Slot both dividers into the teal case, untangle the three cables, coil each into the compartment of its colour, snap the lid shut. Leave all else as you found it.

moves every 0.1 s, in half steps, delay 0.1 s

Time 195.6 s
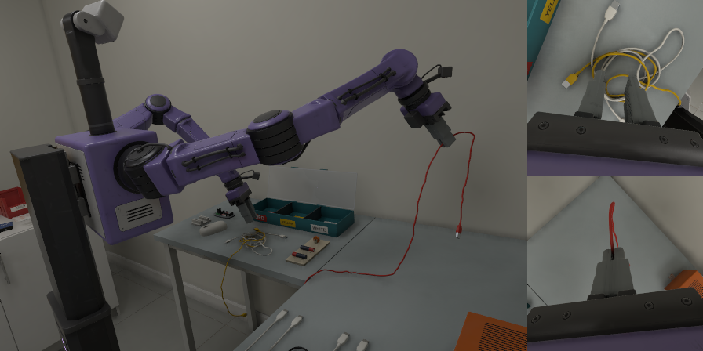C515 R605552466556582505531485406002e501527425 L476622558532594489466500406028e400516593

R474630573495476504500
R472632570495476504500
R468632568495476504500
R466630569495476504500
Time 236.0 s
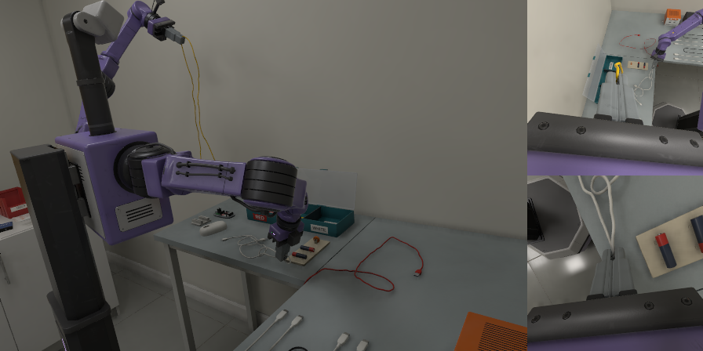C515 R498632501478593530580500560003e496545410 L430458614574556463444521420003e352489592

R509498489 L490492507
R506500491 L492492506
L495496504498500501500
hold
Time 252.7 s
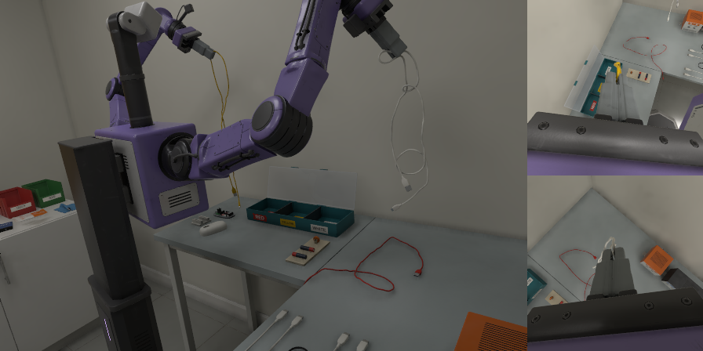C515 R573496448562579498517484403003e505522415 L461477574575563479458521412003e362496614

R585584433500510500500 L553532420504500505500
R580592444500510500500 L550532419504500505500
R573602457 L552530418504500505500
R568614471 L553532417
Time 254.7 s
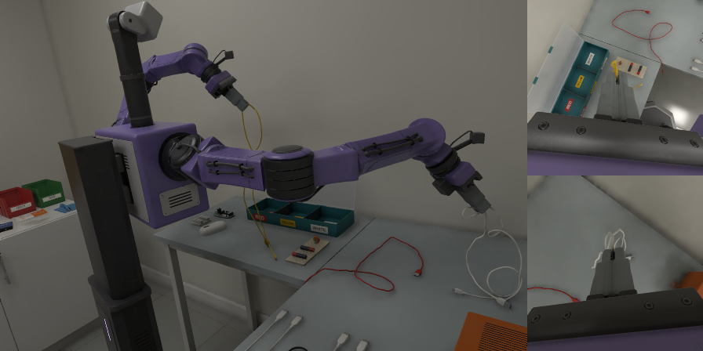C515 R616587446561579495511486402003e507541413 L483523545564576488460519410003e385487606

R534620550504498499500 L468590582502482513500
R532616551 L467590583502482513500
R528614552504498499500 L467588583502482513500
R522614554504498499500 L467588583502482513500
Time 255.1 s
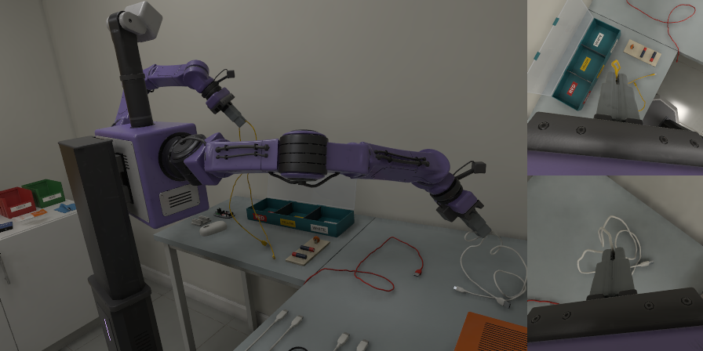C515 R622606453561579497512487401003e515537423 L479537557559580495468518407003e380492612

R520614555504498499500 L467588583502480513500
R520612555504498499500 L467588583502480513500
R519604550504498499500 L467590583502480513500
R516590545 L468588582502482513500
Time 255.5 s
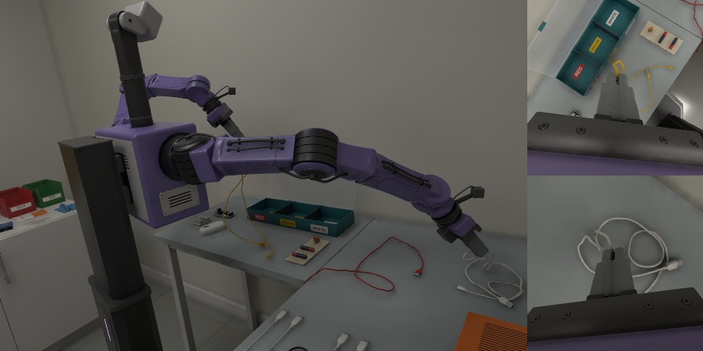C515 R625624461561579499512490401003e522540437 L474550570554584501476516404003e375497617

R509562533 L470580574501484512500
L475566560503486510500
R501514509 L482544540
hold
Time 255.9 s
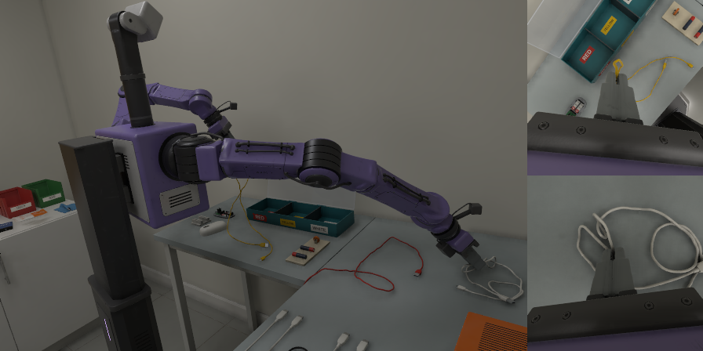C515 R627635466561579501513491401003e525548446 L469563582548588506484516403003e371502620

hold
hold
L498500501
hold
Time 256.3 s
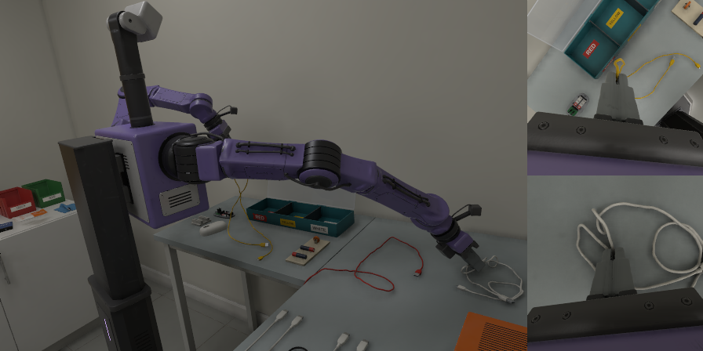C515 R627636467561579501513491401003e525549447 L468566585546588508485516402003e370503620

hold
hold
hold
hold
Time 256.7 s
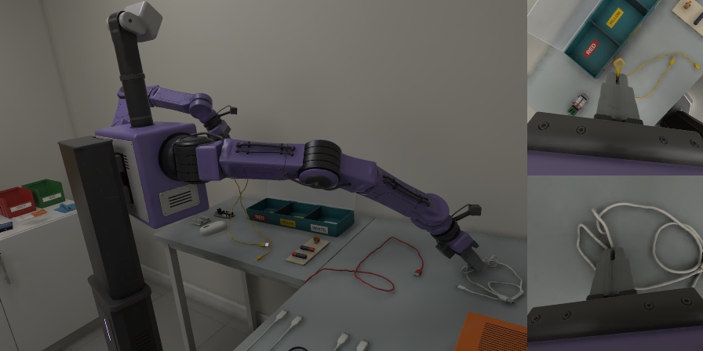C515 R627636467561579501513491401003e525549447 L468566585546588508485516402003e370503620

hold
hold
hold
hold
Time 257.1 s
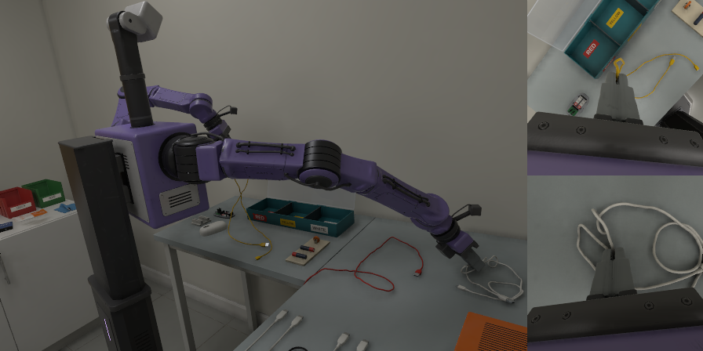C515 R627636467561579501513491401003e525549447 L468566585546588508485516402003e370503620

hold
hold
hold
hold
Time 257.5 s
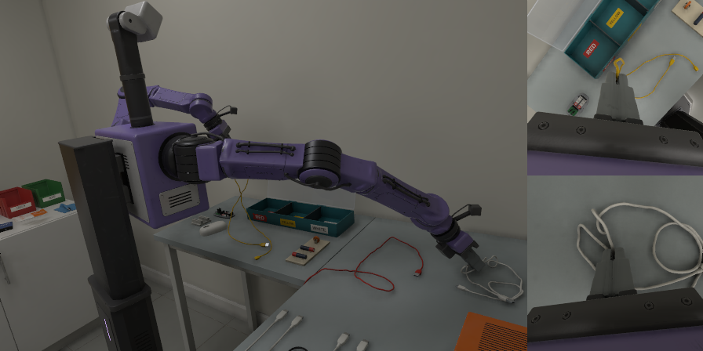C515 R627636467561579501513491401003e525549447 L468566585546588508485516402003e370503620

hold
hold
hold
R500500500500500500512
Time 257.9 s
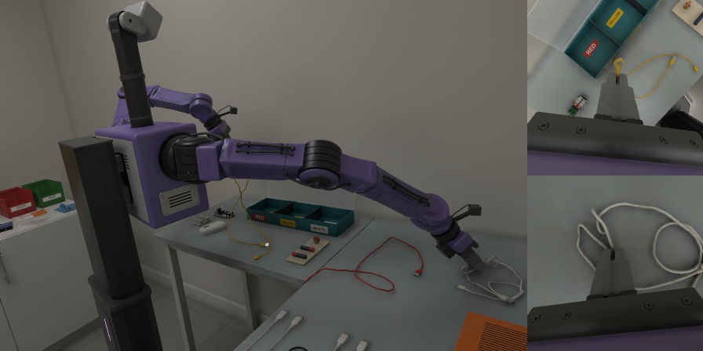C515 R627636467561579501513491401003e525549447 L468566585546588508485516402003e370503620

hold
hold
R497484500
R493460500
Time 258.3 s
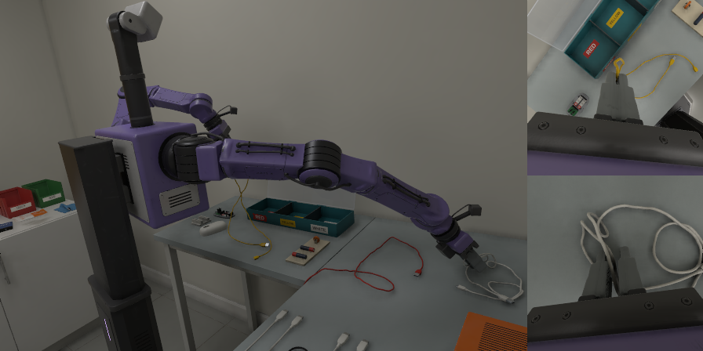C515 R627636467561579501513491401015e525549447 L468566585546588508485516402003e370503620

R486434501
R478416501
R464410509504500502500
R447412519506502505500
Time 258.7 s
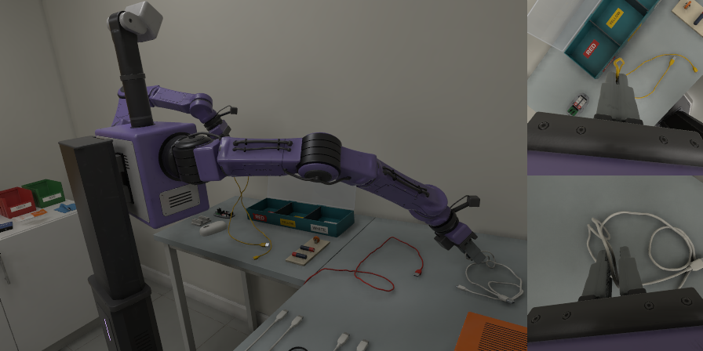C515 R626628467561579501513491401015e524542442 L468566585546588508485516402003e370503620

R423424534510504510500
R402438549514508512500e460482421
R386450561516510515500
R376456568517510517500
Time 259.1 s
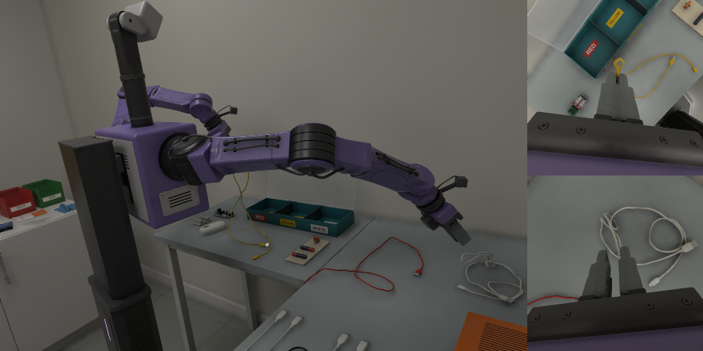C515 R616616471559581503511496401015e518536430 L468566585546588508485516402003e370503620

R374458572519510519500
R372460573520510518500
R370460572521510519500
R368462571520510520500
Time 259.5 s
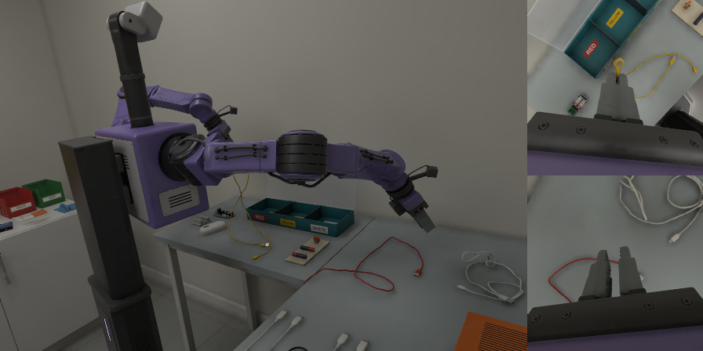C515 R597609481552585508506506400015e512537420 L468566585546588508485516402003e370503620

R367466569520510520500
R366472568519512519511
R364480564517512520500
R361486561515512521500
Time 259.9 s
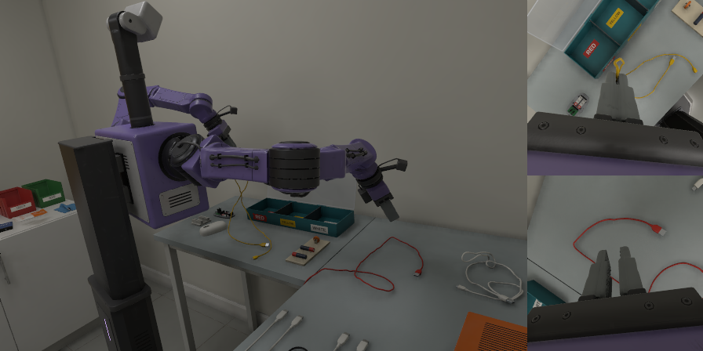C515 R577604492544588515499517401015e508540415 L468566585546588508485516402003e370503620

R359492558511514522500
R357500555509514523500
R354506551506514523500
R355512549505514524500
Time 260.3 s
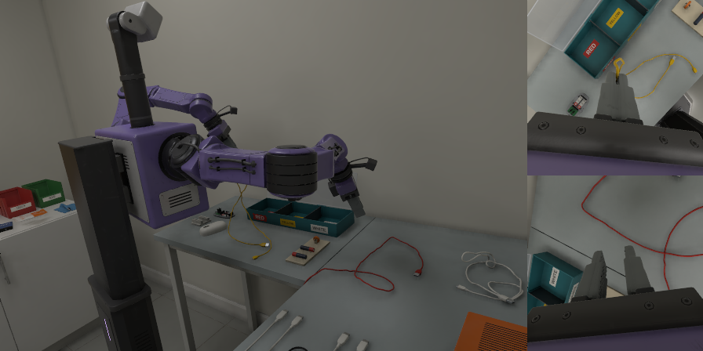C515 R556602502536591519490524403026e507541414 L468566585546588508485516402003e370503620

R354516547505514524500
R354518547505514524500
R354518547504514526500
R355518546501514529500
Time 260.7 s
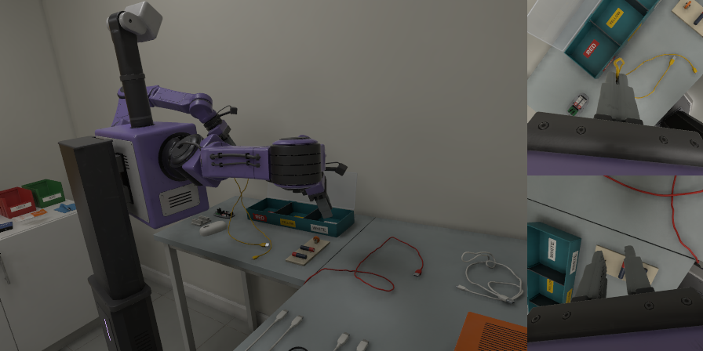C515 R534603510527594519480525405026e510538417 L468566585546588508485516402003e370503620

R352518545496514532500
R354516547491514536500
R358522549490514534500
R365528556494514529500
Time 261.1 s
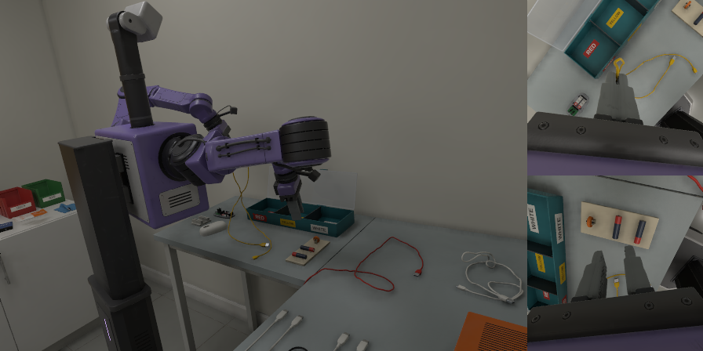C515 R512606517514598517469521407026e517530428 L468566585546588508485516402003e370503620

R382538559500512517500e540492624
R403546563506508505500
R424554565513506498500 L500500500498500501500
R441560568518502494500
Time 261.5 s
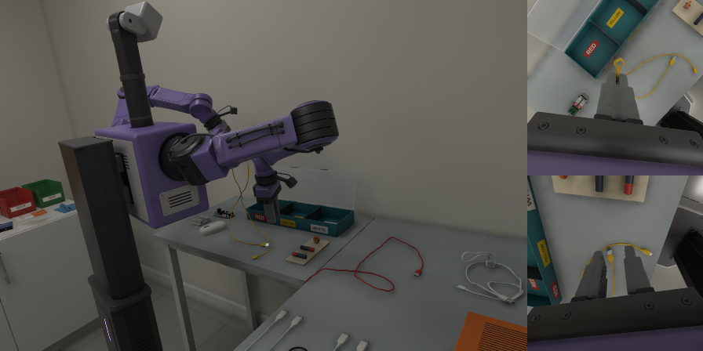C515 R494611526505599514461515409026e523526447 L468566585546588508485516402003e370503620

R451562568516500495500
R457562563
R469548550
R479530532
